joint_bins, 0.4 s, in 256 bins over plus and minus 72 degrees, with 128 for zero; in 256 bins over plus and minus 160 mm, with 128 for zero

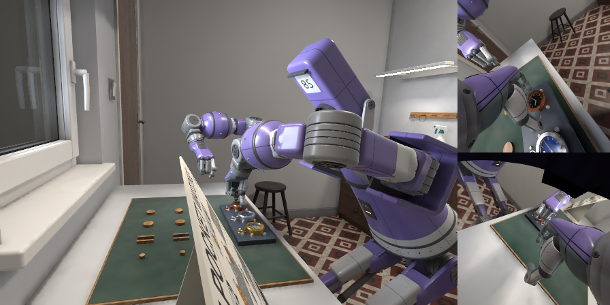R joints 148 53 -108 70 -41 94 87, 542 -280 862, 0 1 -100, -34 94 1, 34, tips 15 13 110, 16 81 110, 7 43 74, -10 40 66. L joints 147 23 -106 107 111 -41 -12, 459 -85 816, 1 1 -100, -4 100 1, 33, tips 15 -13 110, 15 -80 110, 6 -43 74, -10 -40 66. Torso joints 215. Base. Camera 675 717 1114, -21 -96 -15, -98 21 3

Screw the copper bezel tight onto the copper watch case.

128 128 128 128 128 128 128 90 128 128 128 128 128 128 128 128 128 128 128 128 142 123 119 146 71 125 234 88 128 128 128 128 128 128 128 128 128 128 128 128 128 128 128 128
